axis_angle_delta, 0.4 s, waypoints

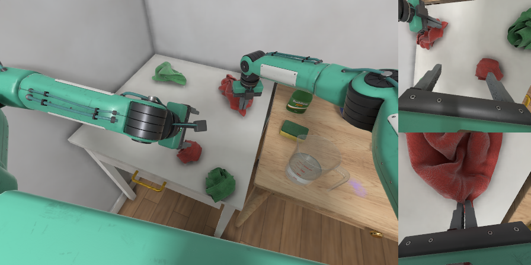R 747 -45 797, 1 0 -100, 27 -96 0, 4. L 473 116 932, 59 -27 -76, -77 8 -63, 90. Base. Head 12 52. Camera 130 17 1373, 60 13 -79, 21 -98 0

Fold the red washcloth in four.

right position: -0.2 0.5 7.2; rotation: -0.75 0.15 -0.65 0.5; gripper: 0.4
left position: 3.5 -0.7 2.4; rotation: -0.56 0.08 0.83 14.9
base: 0.0 0.0 0.0
